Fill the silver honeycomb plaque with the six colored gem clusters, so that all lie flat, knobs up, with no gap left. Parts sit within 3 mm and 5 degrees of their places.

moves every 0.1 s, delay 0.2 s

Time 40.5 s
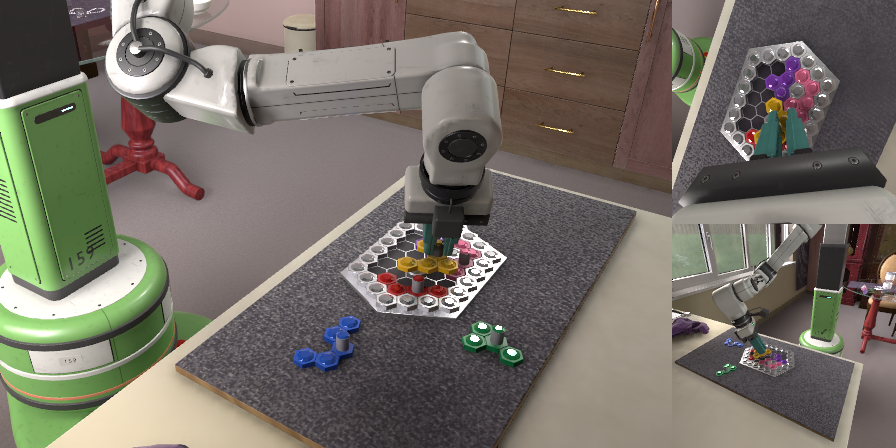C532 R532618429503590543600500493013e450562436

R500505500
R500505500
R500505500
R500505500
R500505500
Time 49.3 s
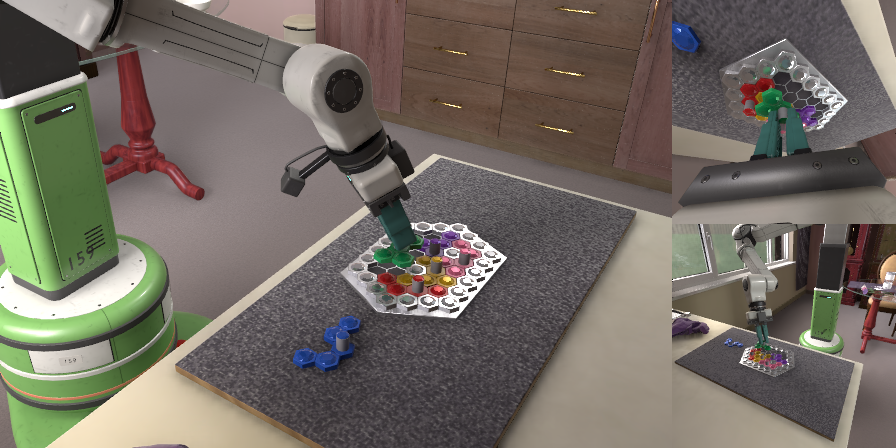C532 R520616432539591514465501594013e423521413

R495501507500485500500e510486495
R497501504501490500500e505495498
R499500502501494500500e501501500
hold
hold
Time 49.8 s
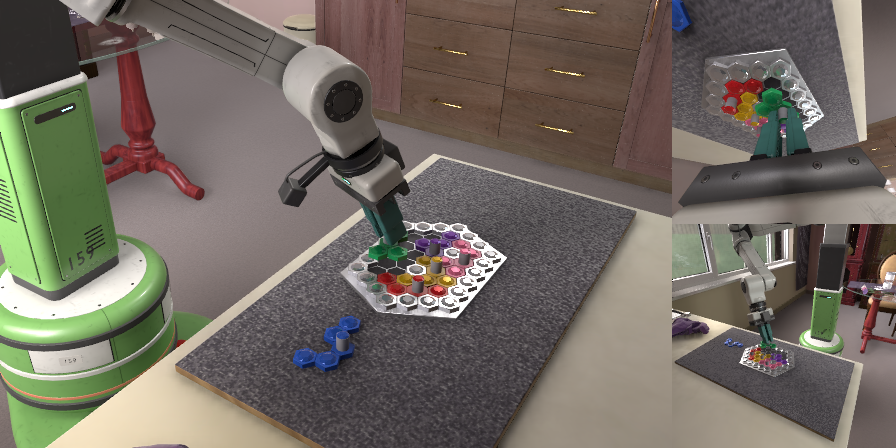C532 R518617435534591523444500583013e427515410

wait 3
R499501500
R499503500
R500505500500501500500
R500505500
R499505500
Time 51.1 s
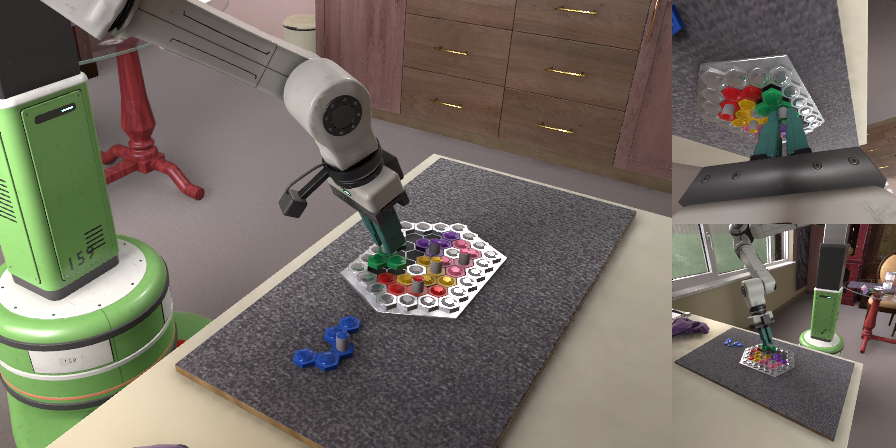C532 R518620435534591523444500583013e427519411

R500505500
R500505501
R500504501
hold
hold
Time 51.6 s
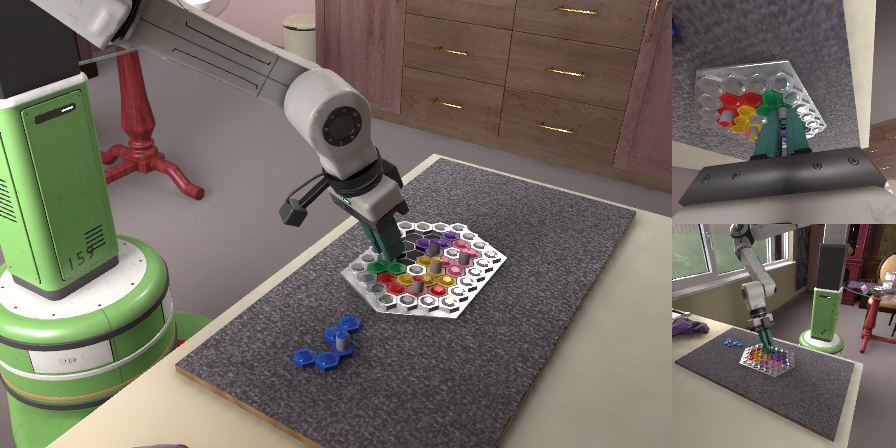C532 R518623435534591523444500583013e427521412

R500500500
hold
hold
hold
R500500500500500500513
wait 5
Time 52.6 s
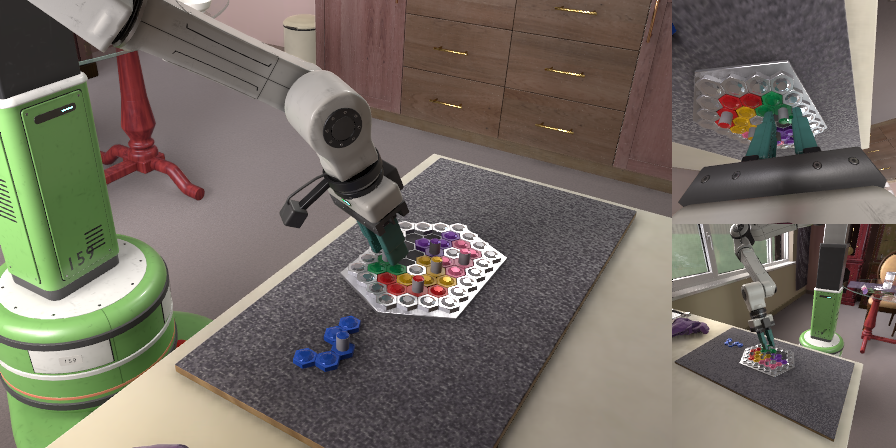C532 R518623435534591523444500583025e428521412

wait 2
R499497500
R499493500
R499486498499500502500
R498481494497500504500
R494482486494499508500
R490486477492499512500
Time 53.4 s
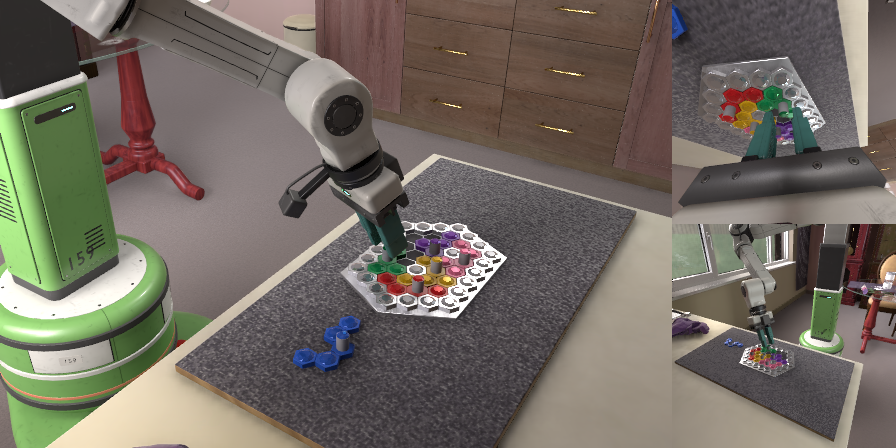C532 R517617433530593520444500583025e428517411

R488492469491499514500
R486496465490499514500e515487497
R485499464490498514500e515492498
R485499463490498515500e519490498
R486500463489499515500e514500500
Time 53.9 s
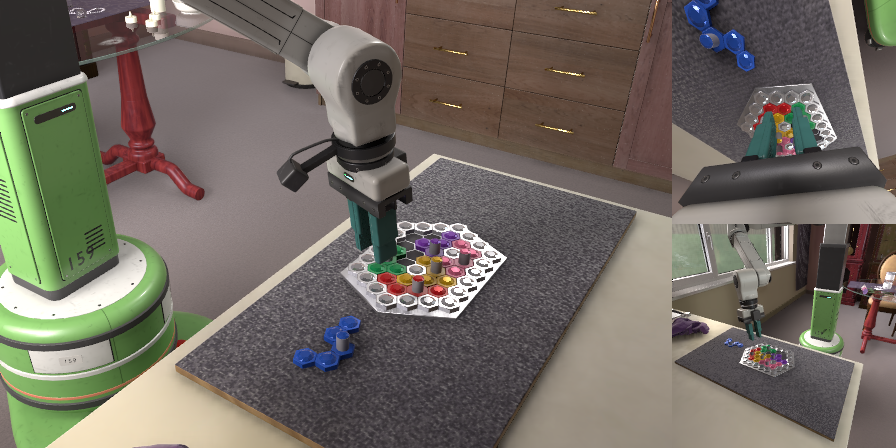C532 R510614417508600505442500582025e436506408

R486502463489499514500e512506501
R485505465489499514500e515507501
R487506468489499514500e517510501
R489505473490499513500e516512502
R492504480491499511500e513514503
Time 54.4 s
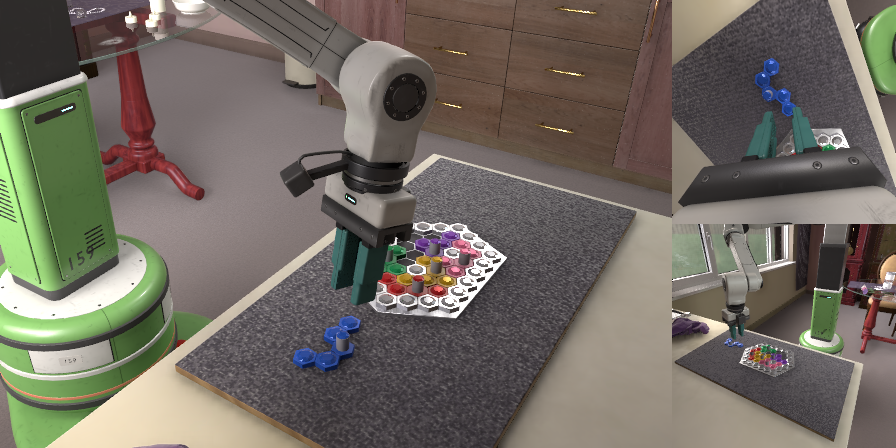C532 R503616398481597485440500580025e445508408

R495503488494499508500e508513503
R498502494497499505500e504510502
hold
R500500500499500500500
hold
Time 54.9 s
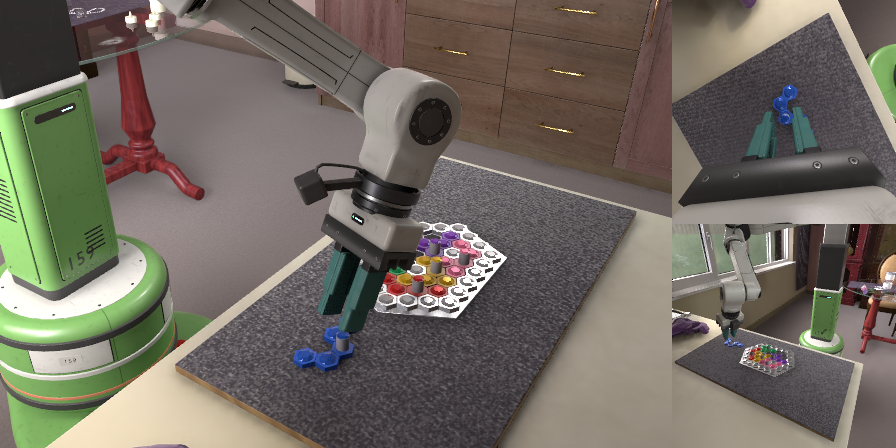C532 R500617392469592477439500579025e449513409

hold
hold
R500502500
R500506500
R500510500
R500512501
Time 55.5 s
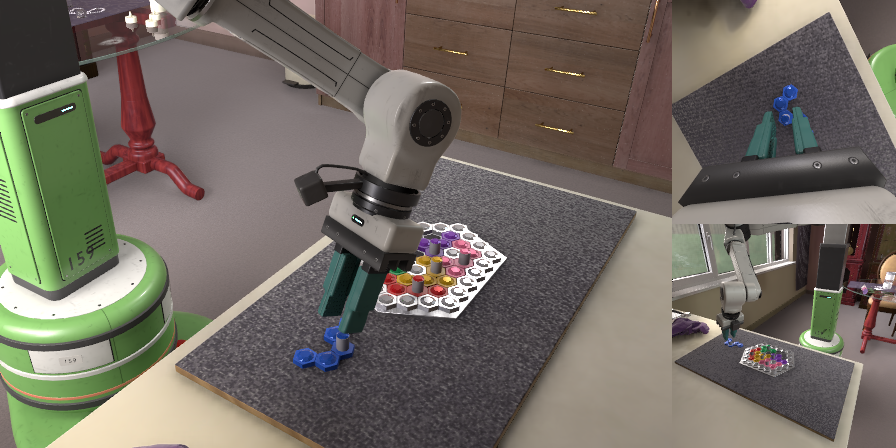C532 R501618392469592476439500579025e449514410

R500511500
R500510500500500500493e498513503
R500507501
R499504500
hold
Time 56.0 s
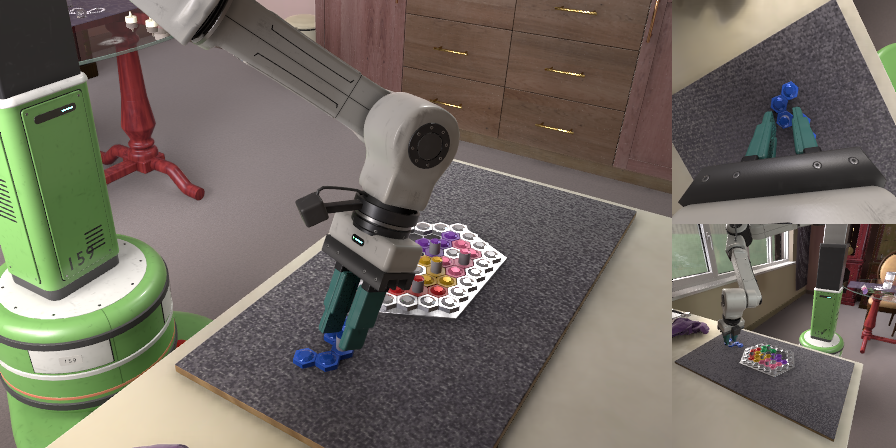C532 R501624392469592476439500579025e449520411

hold
R500500500500500500481
hold
hold
hold
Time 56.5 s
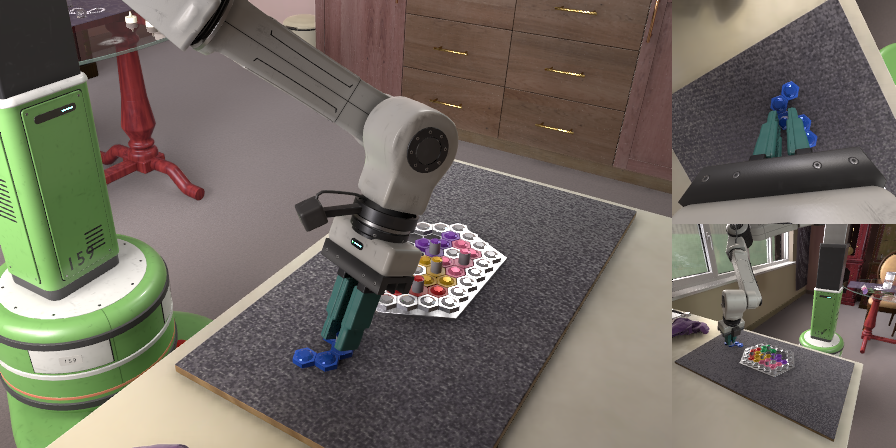C532 R500625392469592476439500579013e449520411

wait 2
R500496500
R500491501
R500483501500503500500
R501478502500506500500
R502479505500510500500
R502485508500515500500
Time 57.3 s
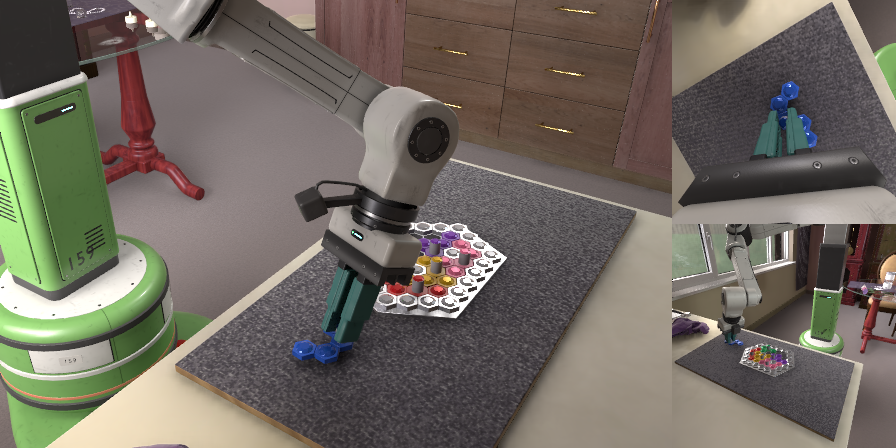C532 R501620392469592477441500581013e448517410

R504492510500518500500
R505497512501519500500
R505499513501519500500e508505502
R504499513500519501500e508504502
R505500513500519501500e506505502
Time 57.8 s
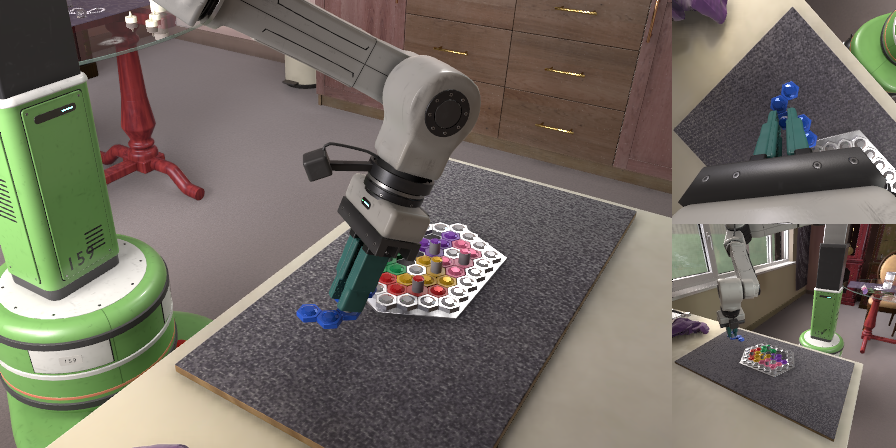C532 R502614397463592488468500595013e450518410

R505500513500518500500
R505499512500518500500
R504499512500519500500
R505500513500519500500
R505500513500518500500
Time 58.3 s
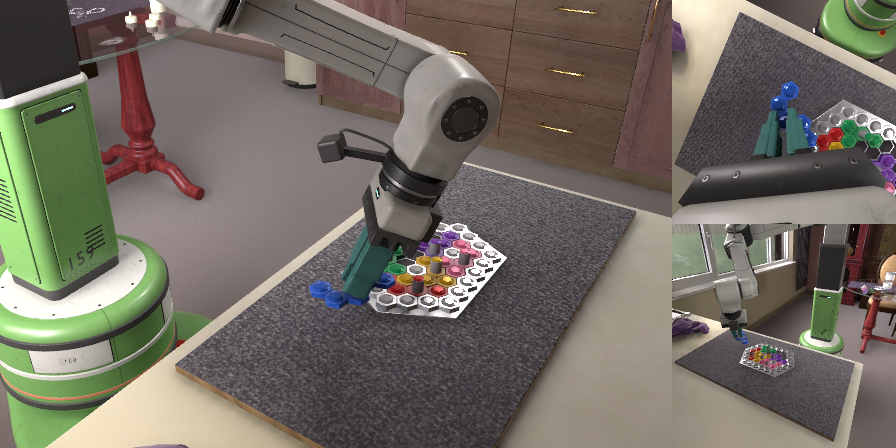C532 R505614404461592501503500600013e452521411

R505500513500518500500
R505500512500519500500e500503501
R505500512500519500500
R506499513500518500500
R505499513500519500500
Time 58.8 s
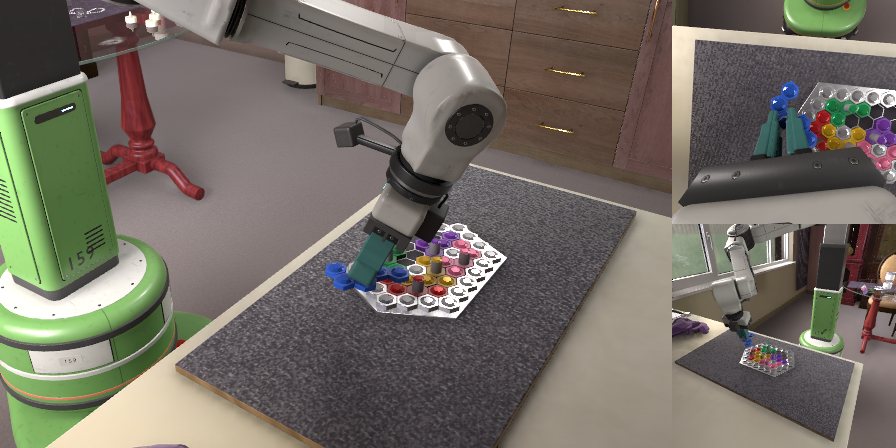C532 R508614411464592515538500592013e452524412

R505499512500519500500
R505500512501518500500
R506500513501518500500
R506500513500519500500e493503501
R506499512500519500500
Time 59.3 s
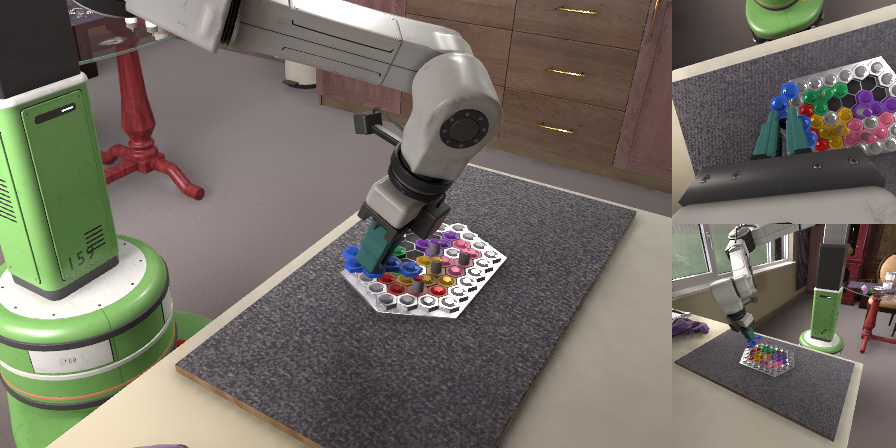C532 R511614418471592527568500574013e449528413

R505499512500519499500
R505500512500519499500
R506500512500518500500
R506500512500518500500
R506500513500519500500e490505502
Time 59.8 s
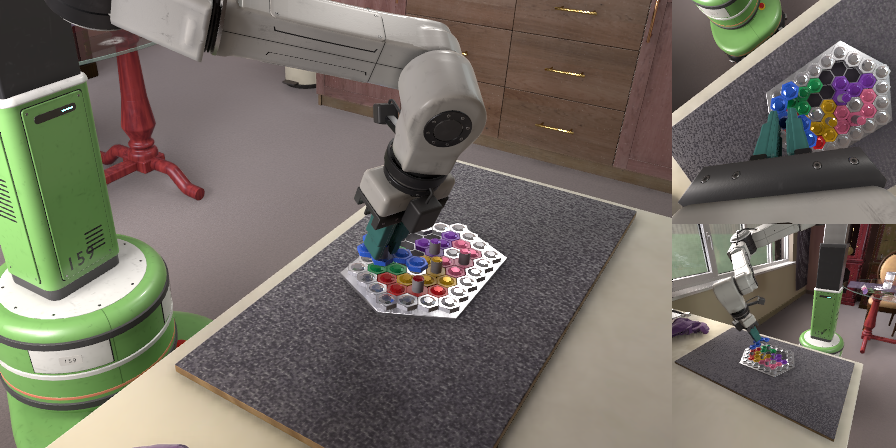C532 R514614425484592536591500542013e444531414

R506499512500519500500
R506499511500518500500
R506499512500518500500
R505500512500519500500
R506500512500519500500
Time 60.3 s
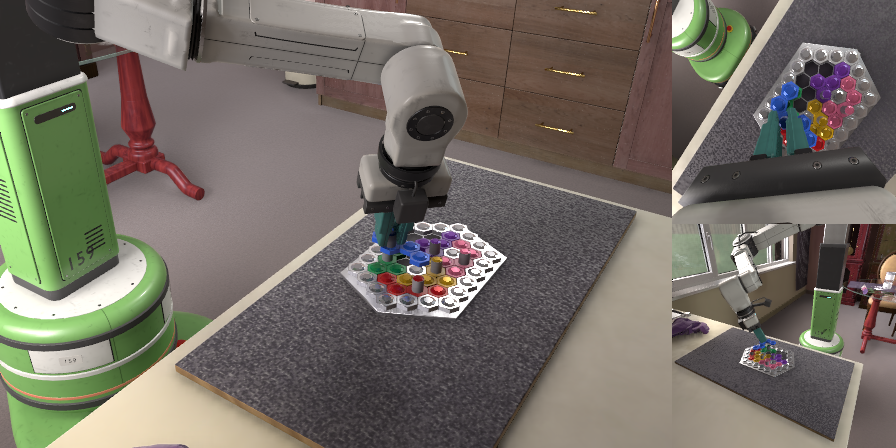C532 R517614431495592539599500511013e438535416

R506500512500519500500
R506500512500518500500e488507504
R505499511500518500500e488507505
R505500511500519500500e488510507
R506501512500519499500e488512508
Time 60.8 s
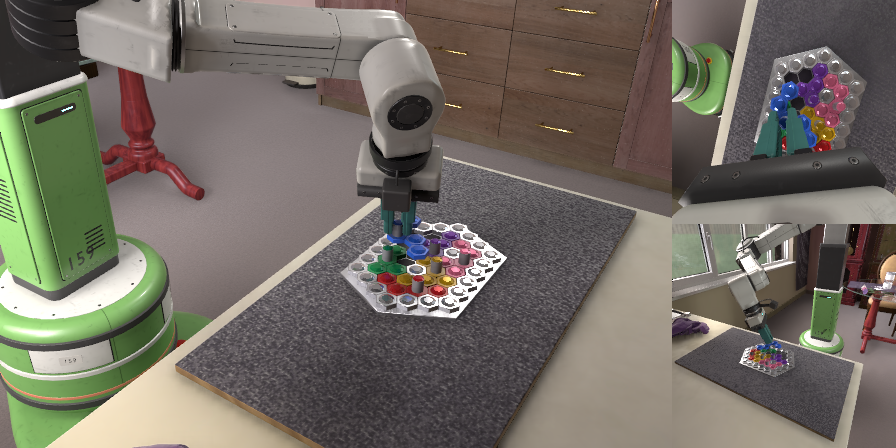C532 R521614437509592538597500476013e431539419

R506502512500518499500
R506503511501519500500
R505504510500519500500
R504504508500517500500
R503503506500515500500
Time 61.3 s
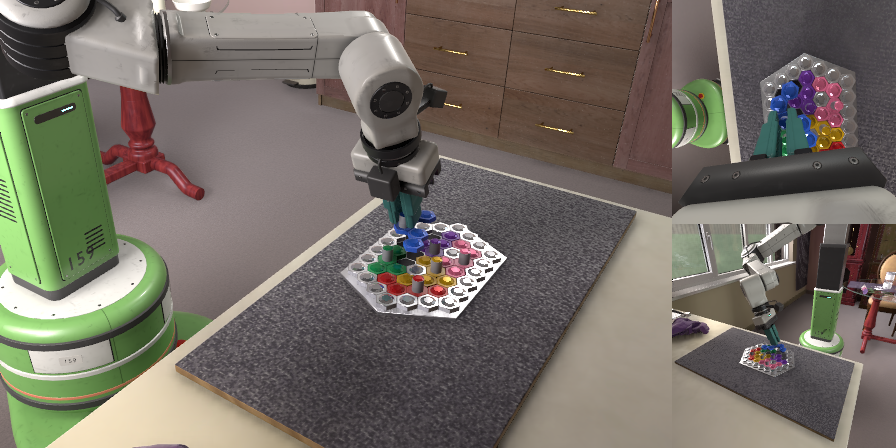C532 R524615443522592533582500443013e426547424

R502502503500510500500
R501501502500505500500
R500500501500502500500
hold
hold
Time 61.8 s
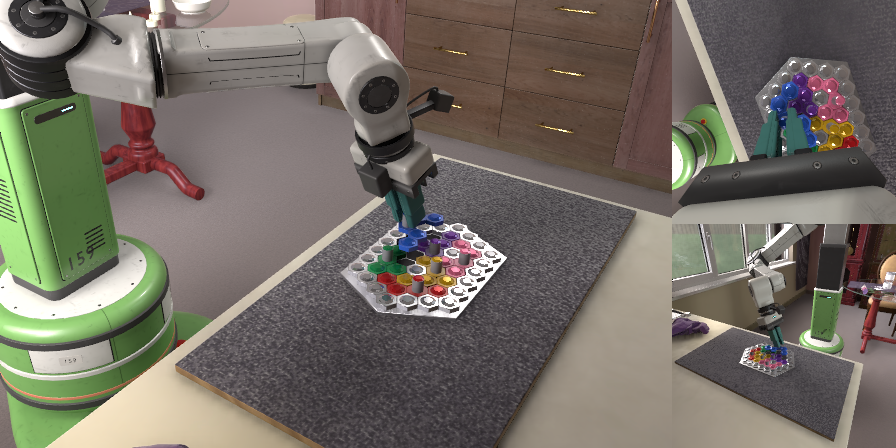C532 R525617446528592528570500428013e423552428

R500500500
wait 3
R500502500
R500504500
R500505500
R499505500
